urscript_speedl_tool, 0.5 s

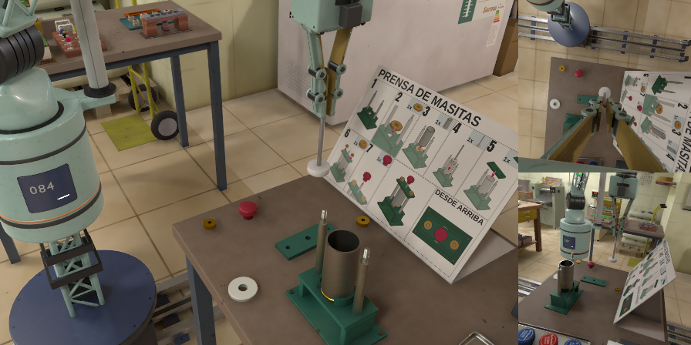R 123 428 835, 0 100 1, 86 -1 51, 8. Camera 703, 0 58 82, 100 1 0

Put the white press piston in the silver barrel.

speedl(in_tool([-0.182, -0.102, -0.117, 0.00, 0.00, 0.00]), a=5)
rq_move(255)
